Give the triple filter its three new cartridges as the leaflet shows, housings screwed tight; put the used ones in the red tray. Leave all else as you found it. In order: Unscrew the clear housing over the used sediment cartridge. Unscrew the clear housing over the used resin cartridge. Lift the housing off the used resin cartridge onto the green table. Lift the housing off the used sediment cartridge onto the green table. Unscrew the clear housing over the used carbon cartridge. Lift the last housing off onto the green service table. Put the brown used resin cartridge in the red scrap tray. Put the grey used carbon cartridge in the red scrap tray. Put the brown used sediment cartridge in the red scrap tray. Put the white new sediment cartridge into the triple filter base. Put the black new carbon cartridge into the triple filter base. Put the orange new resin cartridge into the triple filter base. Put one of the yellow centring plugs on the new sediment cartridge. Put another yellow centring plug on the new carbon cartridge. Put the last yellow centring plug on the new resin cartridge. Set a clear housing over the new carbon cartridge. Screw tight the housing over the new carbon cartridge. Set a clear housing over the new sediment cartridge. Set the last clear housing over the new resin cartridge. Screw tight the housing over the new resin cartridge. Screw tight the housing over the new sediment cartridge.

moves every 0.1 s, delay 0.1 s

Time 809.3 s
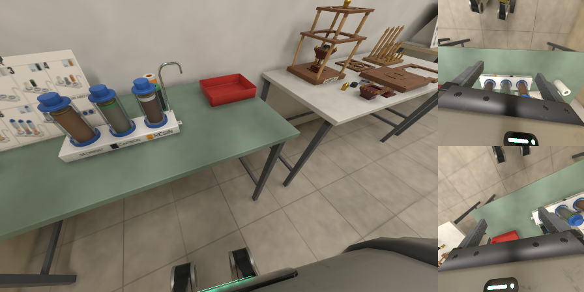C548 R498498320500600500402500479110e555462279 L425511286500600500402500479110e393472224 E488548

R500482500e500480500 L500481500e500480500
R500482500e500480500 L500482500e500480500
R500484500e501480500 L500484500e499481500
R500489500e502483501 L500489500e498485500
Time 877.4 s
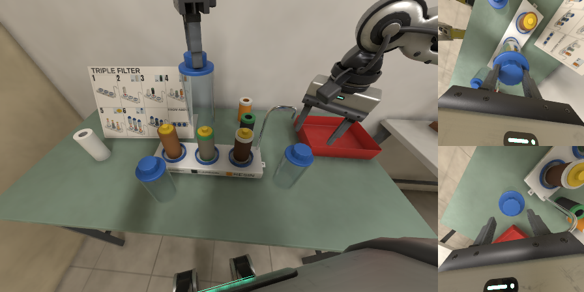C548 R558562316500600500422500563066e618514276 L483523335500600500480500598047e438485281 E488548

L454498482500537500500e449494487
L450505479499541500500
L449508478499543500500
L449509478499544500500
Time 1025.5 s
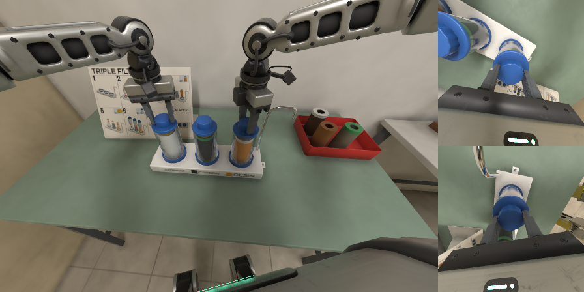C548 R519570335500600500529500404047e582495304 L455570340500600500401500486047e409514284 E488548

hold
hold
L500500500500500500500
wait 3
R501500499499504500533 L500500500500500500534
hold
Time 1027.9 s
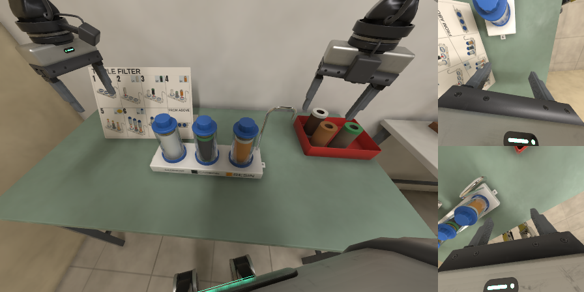C548 R566547318499600501595501468079e619511273 L414548332500600500477500403080e390504265 E488548

R526507491499483499500 L456498492500461500500
R512507495499492499500 L466503494500470500500
R503505499 L478507496500480500500
L489507498500491501500
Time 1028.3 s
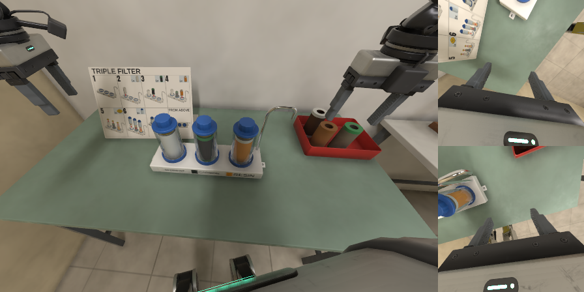C548 R573550315500600500599500483079e622518268 L399549329500600500524500403080e385505259 E488548

L497505500500498501500
hold
hold
L500500500
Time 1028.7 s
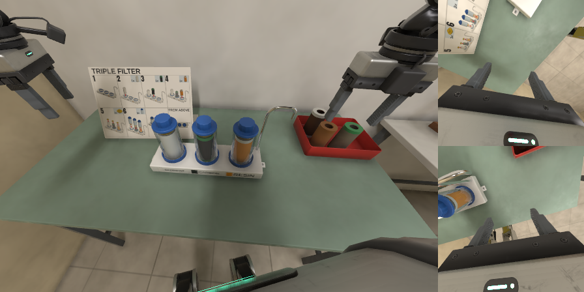C548 R573550315500600500599500483079e622518268 L399550329500600500526501403080e384506259 E488548

hold
hold
hold
hold
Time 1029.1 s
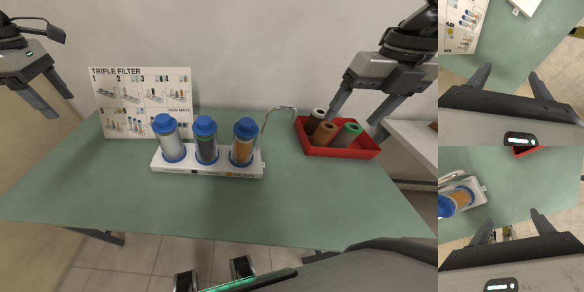C548 R573550315500600500598500483079e622518268 L398550329500600500526501403080e384506259 E488548

hold
hold
hold
hold
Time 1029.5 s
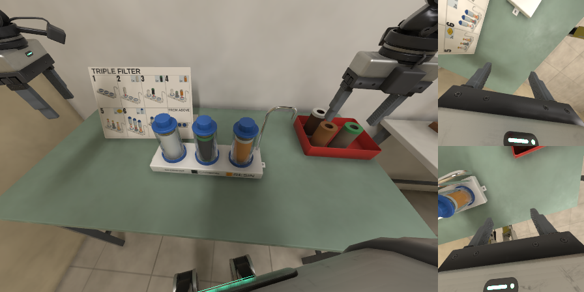C548 R573550315500600500598500483079e622518268 L398550329500600500526501403080e384506259 E488548

done
